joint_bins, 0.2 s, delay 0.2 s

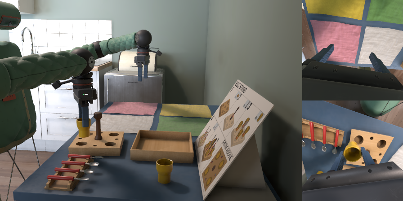R joints 102 52 -89 133 -79 93 -135, 544 -161 124, 1 0 -100, -58 81 -1, 49. L joints 128 75 -112 119 105 -98 43, 606 444 200, 0 0 -100, 0 -100 0, 110. Torso joints 462. Base. Camera 976 -1058 419, -20 95 -22, 98 21 2

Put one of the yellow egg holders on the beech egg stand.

124 127 126 130 123 126 131 103 128 128 128 128 128 128 128 255 128 128 128 128
